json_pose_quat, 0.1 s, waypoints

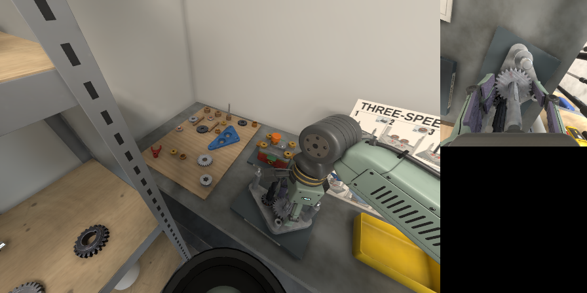R 453 -167 67, 0 0 -100, -99 14 0, 68. Base. Head 3 44. Camera 238 4 492, 72 4 -69, 5 -100 0
{"arm": {"position": [0.453, -0.167, 0.067], "rotation": [0.002, 0.654, -0.756, 0.001], "gripper": 0.068}, "base": [0.000, 0.000, 0.000], "head": [0.054, 0.766]}

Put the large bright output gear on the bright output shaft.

{"arm": {"position": [0.452, -0.167, 0.060], "rotation": [0.002, 0.651, -0.759, 0.001], "gripper": 0.059}, "head": [0.058, 0.768]}
